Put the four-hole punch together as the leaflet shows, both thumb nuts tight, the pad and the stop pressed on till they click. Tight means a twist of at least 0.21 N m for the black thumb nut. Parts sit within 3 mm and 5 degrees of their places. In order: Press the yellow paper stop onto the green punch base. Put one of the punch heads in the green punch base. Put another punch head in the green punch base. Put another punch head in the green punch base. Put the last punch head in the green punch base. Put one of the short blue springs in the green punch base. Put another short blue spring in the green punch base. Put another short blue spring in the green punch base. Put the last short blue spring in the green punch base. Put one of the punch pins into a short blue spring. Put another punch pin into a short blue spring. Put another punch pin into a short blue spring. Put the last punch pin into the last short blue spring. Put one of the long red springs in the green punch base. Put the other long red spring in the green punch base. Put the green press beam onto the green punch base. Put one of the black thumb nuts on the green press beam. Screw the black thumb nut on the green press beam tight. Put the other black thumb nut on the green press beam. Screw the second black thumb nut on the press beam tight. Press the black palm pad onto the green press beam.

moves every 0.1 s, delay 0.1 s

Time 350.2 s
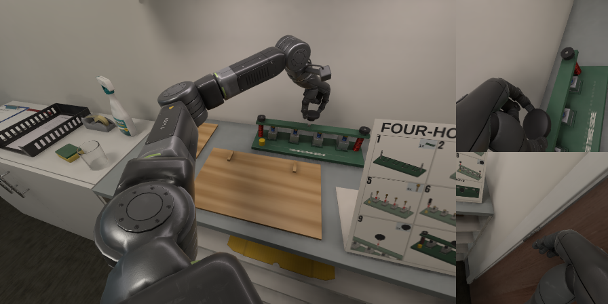C541 R612547186500600500589500546096t515488623i521606624m504606625r487607622l472604602e575547115 L563590396500600499409499458025t515480624i515425625m506455562r490457556l478458551e469559361 E562539

hold
hold
L500499500
hold
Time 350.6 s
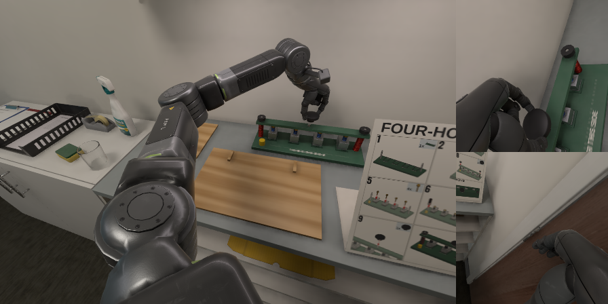C541 R612547186500600500589500546096t515488623i521606624m504606625r487607622l472604602e575547115 L563591396500600500409500458025t515480624i515425625m506455562r490457556l478458551e469559361 E562539

L500500499501499500500
L499502499
L499504499501500499500
L499505499
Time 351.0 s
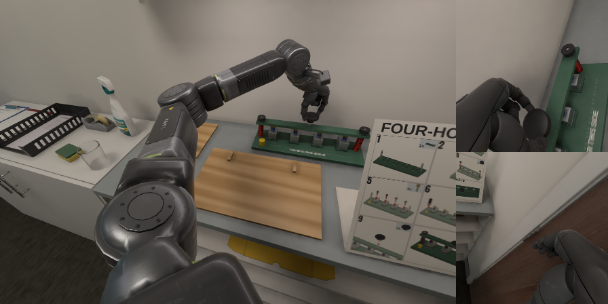C541 R612547186500600500589500546096t515488623i521606624m504606625r487607622l472604602e575547115 L563592396500600501410500457025t515480624i515425625m506455562r490457556l478458551e469559361 E562539

L499504499
L500503500
L500503500
L500503500
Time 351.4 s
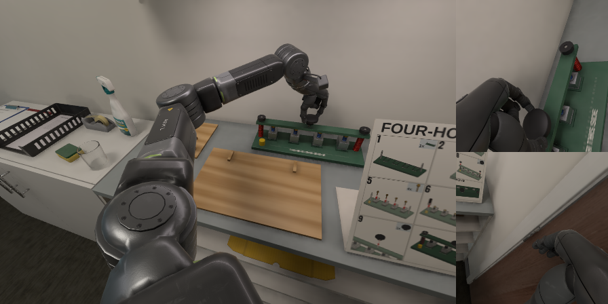C541 R612547186500600500589500546096t515488623i521606624m504606625r487607622l472604602e575547115 L563594396501600501410501457025t515480624i515425625m506455562r490457556l478458551e468560361 E562539

L500504499
L500505499
L500499500
hold
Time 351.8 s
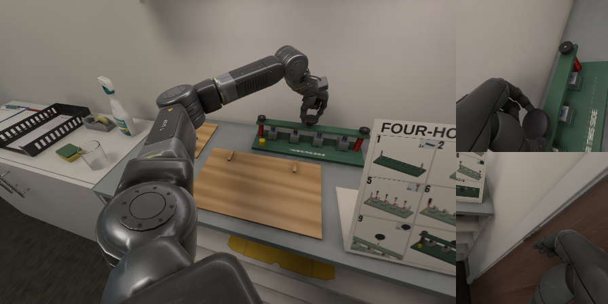C541 R612547186500600500589500546096t515488623i521606624m504606625r487607622l472604602e575547115 L563594396501600501410502457025t515480624i515424625m506455562r490457556l478458551e468560361 E562539

hold
hold
hold
hold
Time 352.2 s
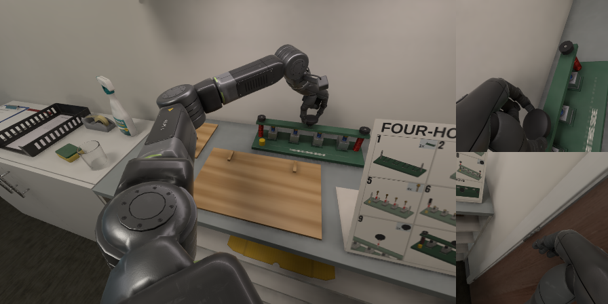C541 R612547186500600500589500546096t515488623i521606624m504606625r487607622l472604602e575547115 L563594396501600501410501457025t515480624i515425625m506455562r490457556l478458551e468560361 E562539

L499500501
L499501501
hold
L498500499
